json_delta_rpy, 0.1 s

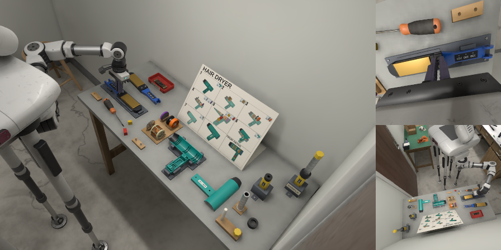R 655 -25 61, -13 4 -99, 29 96 0, 8. Base. Camera -140 -793 1021, 60 27 -75, 48 -87 7

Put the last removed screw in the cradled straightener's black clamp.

{"arm": {"position": {"x": -0.1, "y": 0.1, "z": -1.4}, "grip": 0.04}}
